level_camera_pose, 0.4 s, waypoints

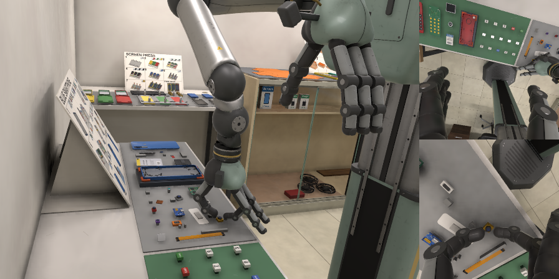R 61 411 710, 1 100 0, 95 -1 -30, 12, tips 0 -16 129, 23 100 131, 0 14 130, -23 100 131. L 164 92 481, 0 100 0, -45 0 90, 126, tips 0 76 145, 23 -74 147, 0 -74 147, -23 -74 147. Base. Camera 1282, 3 30 95, 100 -9 0
R515603428501600500595499470012t500500500i500500500m500500500r500500500 L541523370500600500455500590126t500500500i500500500m500500500r500500500 B500500500

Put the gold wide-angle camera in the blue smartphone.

R516603428501600500595499470003t500505500i500503498m500495500r500503498
